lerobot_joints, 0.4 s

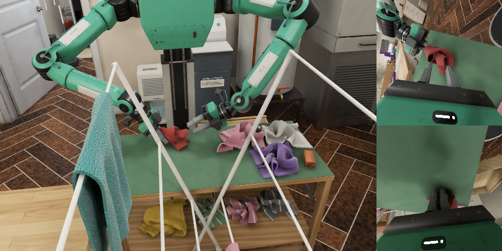R joints 54 47 -87 108 -109 40 -20, 504 -93 859, 13 59 -80, -98 22 1, 7. L joints 92 26 -140 96 29 28 148, 516 15 912, -11 -86 -50, -25 52 -82, 36. Torso joints 739. Base. Camera 1498 -81 1531, -85 7 -53, 10 99 -4
{"right_j1.pos": 53.8, "right_j2.pos": 46.9, "right_j3.pos": -87.1, "right_j4.pos": 107.6, "right_j5.pos": -108.7, "right_j6.pos": 39.6, "right_j7.pos": -20.2, "right_grip.pos": 6, "left_j1.pos": 92.4, "left_j2.pos": 26.0, "left_j3.pos": -140.2, "left_j4.pos": 95.7, "left_j5.pos": 29.0, "left_j6.pos": 27.9, "left_j7.pos": 147.9, "left_grip.pos": 33, "t1.pos": 739.2, "forward.pos": 0.0, "left.pos": 0.0, "turn_left.pos": 0.0}

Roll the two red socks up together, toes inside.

{"right_j1.pos": 53.8, "right_j2.pos": 46.9, "right_j3.pos": -87.2, "right_j4.pos": 107.5, "right_j5.pos": -108.6, "right_j6.pos": 39.7, "right_j7.pos": -20.3, "right_grip.pos": 4, "left_j1.pos": 88.3, "left_j2.pos": 26.5, "left_j3.pos": -137.4, "left_j4.pos": 95.1, "left_j5.pos": 29.9, "left_j6.pos": 26.2, "left_j7.pos": 144.9, "left_grip.pos": 33, "t1.pos": 739.3, "forward.pos": 0.0, "left.pos": 0.0, "turn_left.pos": 0.0}
